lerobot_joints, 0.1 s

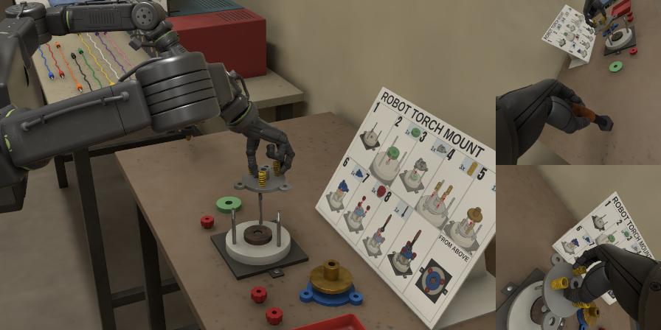R joints 109 19 -115 100 65 -65 80, 558 -25 159, 1 -13 -99, 99 13 -1, 37, tips 13 12 105, 21 61 105, 5 63 105, -9 35 47, -18 35 43. L joints 101 87 -98 110 104 -58 -21, 463 360 190, 0 0 -100, -76 65 0, 15, tips 13 -24 105, 18 -53 106, 4 -50 105, -10 -45 102, -23 -46 92. Torso joints 706. Base. Camera 260 -1041 715, 22 86 -46, 97 -25 -2
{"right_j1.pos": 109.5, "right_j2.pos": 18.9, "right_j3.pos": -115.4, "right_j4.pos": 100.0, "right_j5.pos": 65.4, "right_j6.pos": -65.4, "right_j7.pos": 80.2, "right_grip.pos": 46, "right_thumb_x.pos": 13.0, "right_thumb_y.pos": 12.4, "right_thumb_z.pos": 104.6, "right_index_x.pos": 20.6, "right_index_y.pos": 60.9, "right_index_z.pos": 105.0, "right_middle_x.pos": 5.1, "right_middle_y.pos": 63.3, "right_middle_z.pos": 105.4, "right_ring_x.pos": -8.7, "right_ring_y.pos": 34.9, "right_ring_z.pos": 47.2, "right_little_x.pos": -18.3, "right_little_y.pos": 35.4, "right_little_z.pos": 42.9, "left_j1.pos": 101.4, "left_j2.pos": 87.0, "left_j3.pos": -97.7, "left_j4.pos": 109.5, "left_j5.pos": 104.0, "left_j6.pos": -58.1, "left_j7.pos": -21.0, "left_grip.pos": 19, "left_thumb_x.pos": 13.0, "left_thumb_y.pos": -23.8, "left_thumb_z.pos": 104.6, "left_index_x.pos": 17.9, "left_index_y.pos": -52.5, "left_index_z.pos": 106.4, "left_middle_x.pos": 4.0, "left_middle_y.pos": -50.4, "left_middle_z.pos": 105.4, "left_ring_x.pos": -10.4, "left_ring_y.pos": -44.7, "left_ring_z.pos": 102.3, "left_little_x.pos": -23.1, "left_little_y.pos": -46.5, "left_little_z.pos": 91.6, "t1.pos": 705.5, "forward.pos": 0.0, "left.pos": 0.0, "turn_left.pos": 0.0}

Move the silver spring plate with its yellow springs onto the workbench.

{"right_j1.pos": 106.9, "right_j2.pos": 12.0, "right_j3.pos": -113.6, "right_j4.pos": 89.8, "right_j5.pos": 67.2, "right_j6.pos": -65.0, "right_j7.pos": 77.1, "right_grip.pos": 28, "right_thumb_x.pos": 13.0, "right_thumb_y.pos": 29.4, "right_thumb_z.pos": 101.6, "right_index_x.pos": 19.0, "right_index_y.pos": 54.8, "right_index_z.pos": 103.6, "right_middle_x.pos": 5.2, "right_middle_y.pos": 52.6, "right_middle_z.pos": 102.4, "right_ring_x.pos": -8.8, "right_ring_y.pos": 35.0, "right_ring_z.pos": 47.0, "right_little_x.pos": -18.0, "right_little_y.pos": 35.5, "right_little_z.pos": 43.0, "left_j1.pos": 101.5, "left_j2.pos": 87.1, "left_j3.pos": -97.6, "left_j4.pos": 109.6, "left_j5.pos": 104.0, "left_j6.pos": -58.2, "left_j7.pos": -20.9, "left_grip.pos": 0, "left_thumb_x.pos": 14.5, "left_thumb_y.pos": -37.8, "left_thumb_z.pos": 100.6, "left_index_x.pos": 17.2, "left_index_y.pos": -38.8, "left_index_z.pos": 101.5, "left_middle_x.pos": 4.0, "left_middle_y.pos": -49.0, "left_middle_z.pos": 105.2, "left_ring_x.pos": -10.4, "left_ring_y.pos": -44.6, "left_ring_z.pos": 102.3, "left_little_x.pos": -23.0, "left_little_y.pos": -46.5, "left_little_z.pos": 91.6, "t1.pos": 705.7, "forward.pos": -0.1, "left.pos": 0.0, "turn_left.pos": 0.0}
